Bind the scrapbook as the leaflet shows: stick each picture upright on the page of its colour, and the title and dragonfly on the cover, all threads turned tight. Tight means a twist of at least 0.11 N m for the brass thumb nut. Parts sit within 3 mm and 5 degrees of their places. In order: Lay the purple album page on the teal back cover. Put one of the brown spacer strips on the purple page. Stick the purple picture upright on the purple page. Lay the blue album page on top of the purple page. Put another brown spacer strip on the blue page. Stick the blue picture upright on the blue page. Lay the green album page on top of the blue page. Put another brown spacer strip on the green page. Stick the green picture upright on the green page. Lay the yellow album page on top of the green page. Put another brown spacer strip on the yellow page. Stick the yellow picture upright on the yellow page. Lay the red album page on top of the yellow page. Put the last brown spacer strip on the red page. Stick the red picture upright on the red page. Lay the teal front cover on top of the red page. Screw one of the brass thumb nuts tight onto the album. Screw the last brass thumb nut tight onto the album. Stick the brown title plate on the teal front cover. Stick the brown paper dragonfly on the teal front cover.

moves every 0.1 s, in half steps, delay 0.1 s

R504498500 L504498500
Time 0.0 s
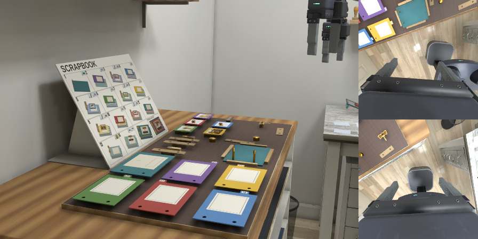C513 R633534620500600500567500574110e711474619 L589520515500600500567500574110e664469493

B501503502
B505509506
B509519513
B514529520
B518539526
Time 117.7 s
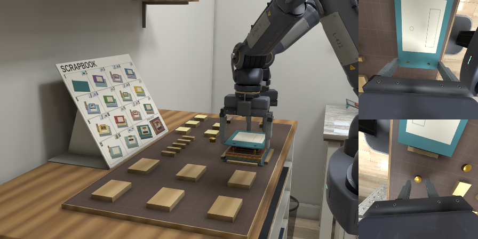C513 R562585574500600500400500500038e621478591 L545581519500600500594500467105e566477459

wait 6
L501498497
hold
L501500497
hold
hold
L501502497
L501504497
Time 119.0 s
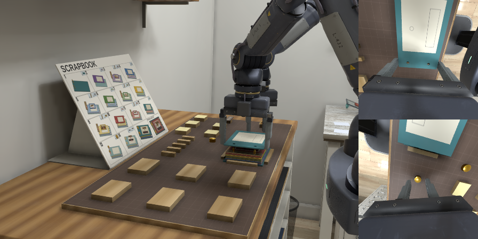C513 R562585574500600500400500500038e621478591 L544582519500600500594500467105e566477459

L501508497
L499508498
L500508500
L502506499
L502504499
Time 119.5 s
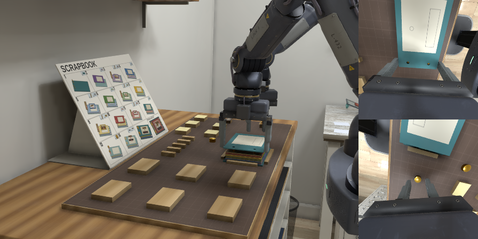C513 R562585574500600500400500500038e621478591 L544584519500600500594500467105e565478460

hold
hold
hold
R504510499
R504520501
R504524501
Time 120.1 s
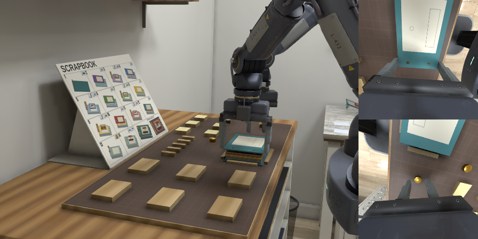C513 R562588574500600500400500500038e620479591 L544584519500600500594500467105e565478460

R502522499 L502500499
R502518499 L502504499
R502512499500500500475 L501508497500500500510
R502504499 L501508497
R502502499
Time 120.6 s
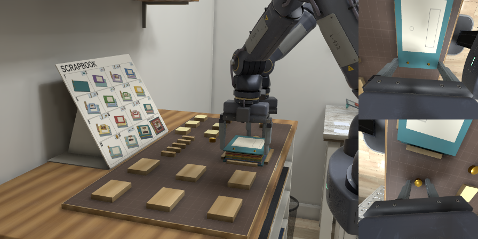C513 R562592574500600499400500500034e618480592 L544586518500600500594500467105e565478460

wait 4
R502500499500500500490
hold
hold
R501478497 L499482498
R501456496500498500500 L494466494500496500460
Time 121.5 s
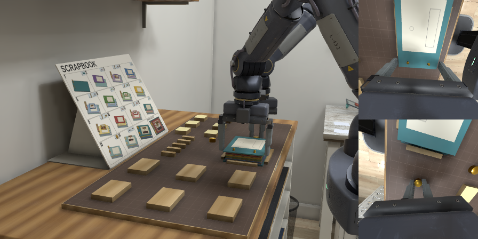C513 R562591574500600499400500500020e618480592 L544585518500600500594500467110e565478460

R498438482501486502500 L479460484500476500460
R496438465502470499500 L463468475500452500460
R490452448502450499500 L446480466500438500460
R487468434500436500500e485504501 L435490461500434500460
R487480422498430501500 L434496458500434500460
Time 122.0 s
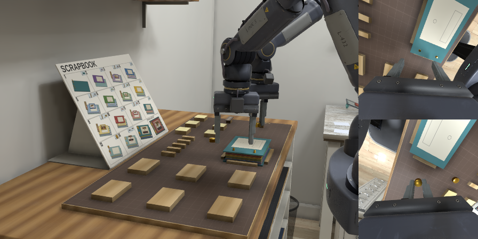C513 R560578564500600500405500468020e622478589 L533578512500600500600500507070e567477456

R485484416500430500500 L437498459500432500500
R485490416500430500500 L439498460500434500500
R486490418500428500500 L437496461500434500500
R487490422498428501500 L437496461500434500500
R485490422498430501500 L437496461501432502500
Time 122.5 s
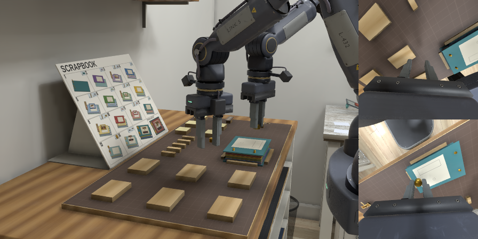C513 R556575543500600500443500418020e611481587 L517578502501600500578499562034e565478455

R486492420498428501500 L434498458501432502500
R486490420500430500500 L437500461500436500500
R485490416500430500500 L448506467498444501500
R486492420500434500500 L465510479498458501500
R489500434498440501500 L483508489500476500500
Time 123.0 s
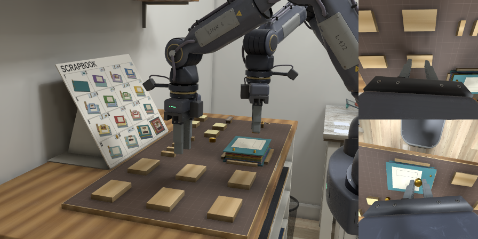C513 R552573522501600500503500400020e596487581 L502579493500600500536500593034e560481457

R494508453498454501500
R498508475499474503500
hold
R503498501500500500500
hold
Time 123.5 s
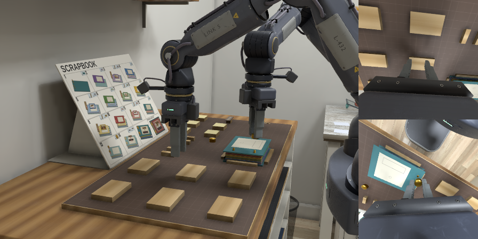C513 R551574516500600500525500403020e591489578 L501579492500600500533500595034e560482457

hold
hold
hold
hold
L503498501
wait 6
R503510501
R502522499
R502528499
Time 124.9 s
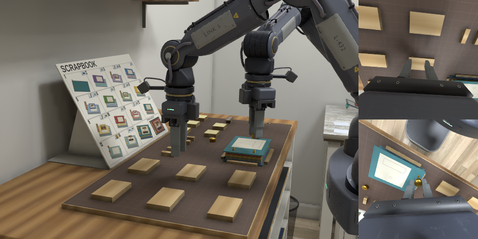C513 R551576516500600500525500403020e590490578 L501579493500600500533500595034e560482457

R504528499
R504524501
R503522501
R500514500
R502510499
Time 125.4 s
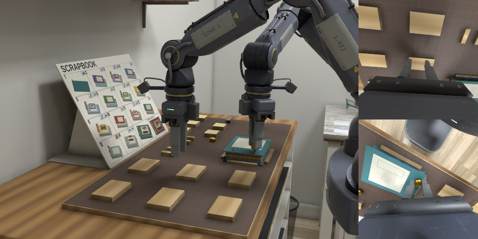C513 R551582516500600500525500403020e588492578 L501579493500600500533500595034e560482457

R503504501
hold
hold
R503502501500546500500
R503502501500592500500
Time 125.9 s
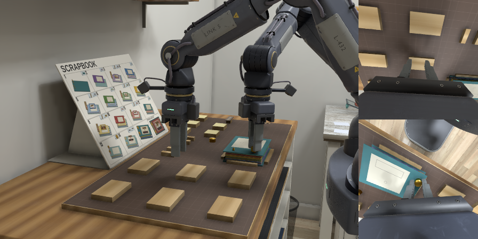C513 R551583516500600500514500401020e588492577 L501579493500600500533500595034e559482457

R503502501500614500500
R503502501500616500500
R503502501500620500500
R502502499500618500500
R502502499500618500500
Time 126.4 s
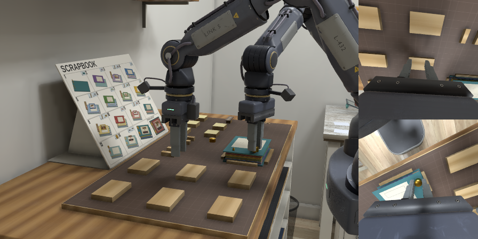C513 R551583516500600500423500436020e593485570 L501579493500600500533500595034e559482457

R502502499500618500500
R502502499500620500500
R502502499500618500500
R502502499500620500500
R502502499500616500500
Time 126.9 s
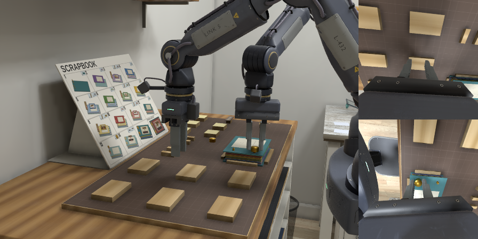C513 R551583516500600500406500534020e597480562 L501579493500600500533500595034e559482457

R502502499500620500500
R502502499500618500500
R502502499500618500500
R502502499500618500500
R502502499498616501500
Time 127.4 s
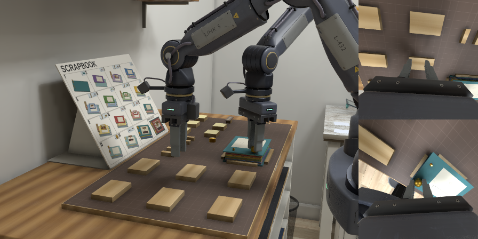C513 R551583516500600500483500599020e601476553 L501579493500600500533500595034e559482457

R502502499498616501500
R502502499500618500500
R502502499500618500500
R503502501500618500500
R503502501500620500500
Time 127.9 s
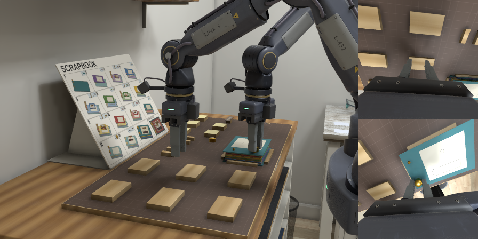C513 R551583516500600500575500566020e605474543 L501579493500600500533500595034e559482457

R503502501500620500500
R503502501500618500500
R503502501500618500500e511502460
R503502501500608500500
R503502501500572500500
